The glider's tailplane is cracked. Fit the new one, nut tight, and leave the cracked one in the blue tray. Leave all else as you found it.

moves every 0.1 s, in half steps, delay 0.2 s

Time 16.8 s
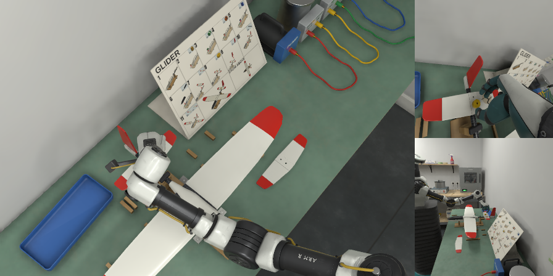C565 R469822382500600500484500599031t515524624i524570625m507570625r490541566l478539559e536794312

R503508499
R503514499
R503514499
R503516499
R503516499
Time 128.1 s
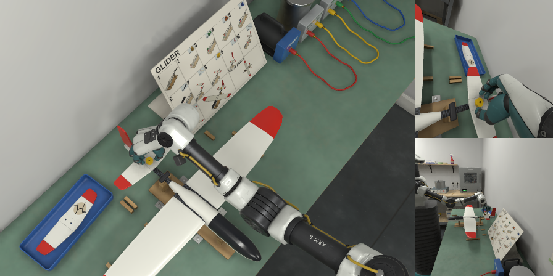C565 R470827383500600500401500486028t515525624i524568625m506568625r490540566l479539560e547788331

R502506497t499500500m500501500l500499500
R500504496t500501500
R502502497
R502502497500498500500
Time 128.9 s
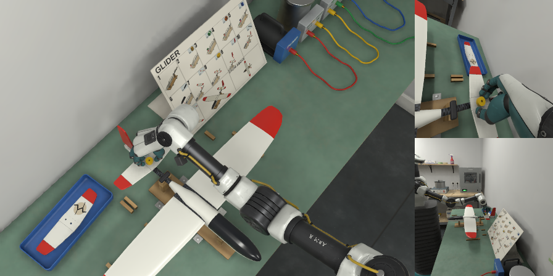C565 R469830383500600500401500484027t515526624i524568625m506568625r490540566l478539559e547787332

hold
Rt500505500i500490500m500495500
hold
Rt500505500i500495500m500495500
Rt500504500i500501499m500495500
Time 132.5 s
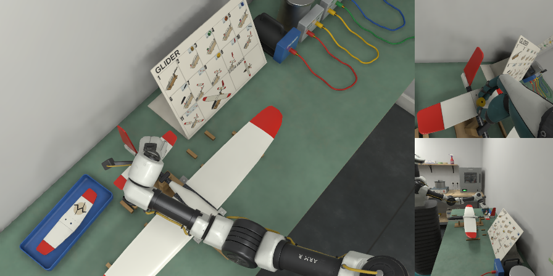C565 R469829383500600500502500600029t513524624i524568626m506568625r490543557l478541551e535790312

Ri500509500m500508500r500500504
Rr500500503l500500502
Rr500500502l501500502
Rr500500502
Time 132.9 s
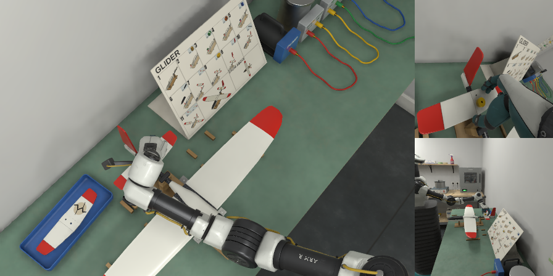C565 R469829383500600500502500600063t515508624i524586626m506585625r490541562l478540557e535790312

Ri500499500r500500502
R502488497r500500502l500500501
R502480497l500500501
R503468495502498501500r500499501
R503462495503496499500
R509458492508490502500
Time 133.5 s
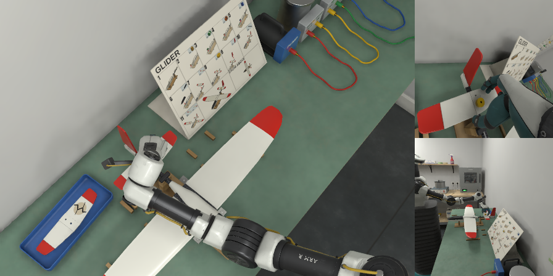C565 R469828383500600500502500600063t515508624i524585626m506585625r490541566l479539559e535790312

R518458489511482504500
R528462484517474507500
R532462481520470509500
R534464481522466510500
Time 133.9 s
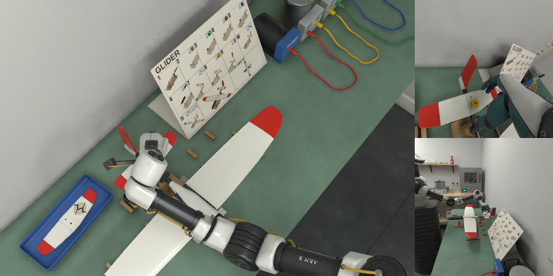C565 R471820382497600505493495600063t515508624i524585626m506585625r490540566l479539559e539797309

R534462481523466509500
R536462482524466510500
R536464482524466510500
R535466483523464511500
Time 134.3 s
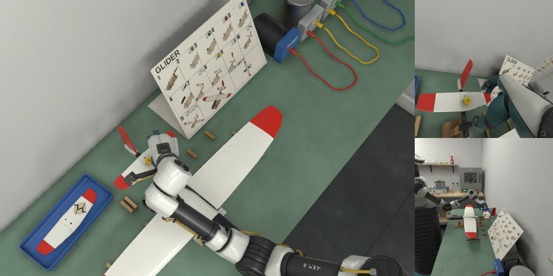C565 R477814380489598517475481595063t515508624i524585626m506585625r490540566l479539559e545807305

R533464482522464510500
R534464481522466510500
R536464482522466510500
R535466483522466510500
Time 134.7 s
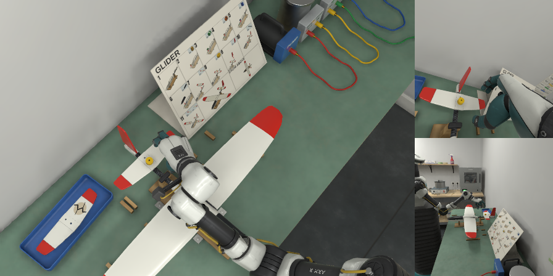C565 R483807377477593528455464582063t515508624i524585626m506585625r490540566l479539559e555817302

R532468484522468510500
R527472486518472508500
R520478489515478506500
R511486493
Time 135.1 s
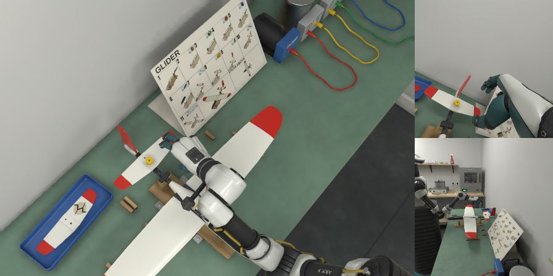C565 R489801375464586535442450564063t515508624i524585626m506585625r490540566l479539559e567823303

hold
R500496496
hold
hold
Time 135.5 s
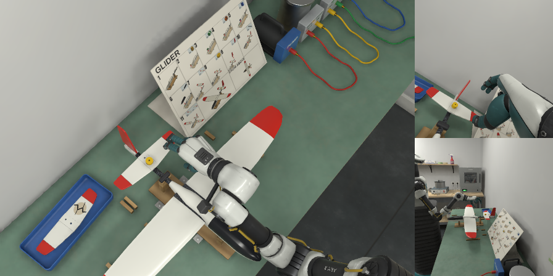C565 R492798374458583537437444555063t515508624i524585626m506585625r490540566l479539559e573825306

hold
hold
hold
hold
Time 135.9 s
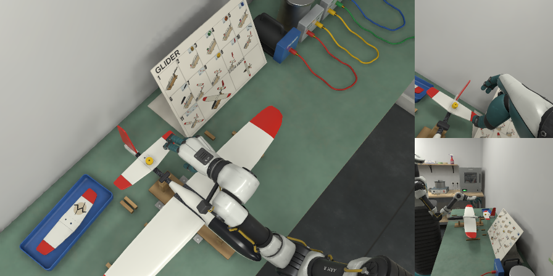C565 R492798373458583537438444555063t515508624i524585626m506585625r490540566l479539559e573825306

hold
hold
hold
hold
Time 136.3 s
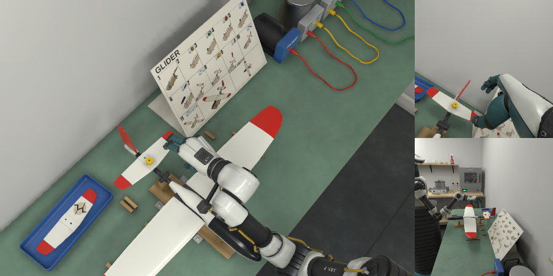C565 R492798373458583537438444555063t515508624i524585626m506585625r490540566l479539559e573825306

done
